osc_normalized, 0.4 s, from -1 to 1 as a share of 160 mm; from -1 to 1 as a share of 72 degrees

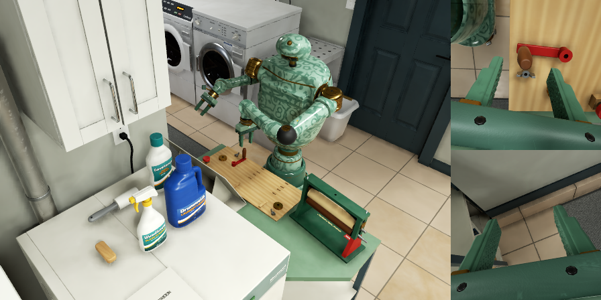R 240 -531 875, 74 -16 -65, -21 -98 1, 62. L 332 -59 927, 6 7 -100, 98 -17 4, 52. Base. Camera 1539 960 2098, -57 -55 -61, -70 71 1

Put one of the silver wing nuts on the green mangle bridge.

[0.000, 0.000, 0.000, 0.000, 0.000, 0.000, -0.13, 0.049, -0.290, -0.230, -0.039, 0.039, 0.064, 0.05, 0.000, 0.000, 0.000]
